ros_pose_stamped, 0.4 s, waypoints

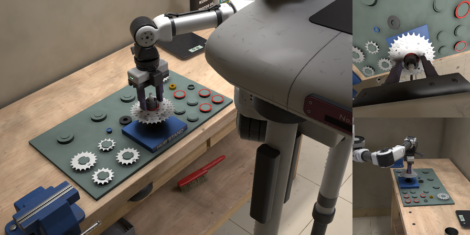R 624 0 129, 0 1 -100, -8 -100 -1, 51. Base. Camera -149 628 840, 57 -54 -62, -71 -70 -6
pose: {position: {x: 0.6235, y: 0.0001, z: 0.1290}, orientation: {x: -0.999, y: 0.039, z: 0.000, w: 0.004}}
gripper: {position: 0.0506}
base: {forward: 0.0000, left: 0.0000, turn_left: 0.000}

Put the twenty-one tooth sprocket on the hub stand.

pose: {position: {x: 0.6338, y: -0.0106, z: 0.1750}, orientation: {x: -0.999, y: 0.044, z: 0.000, w: 0.004}}
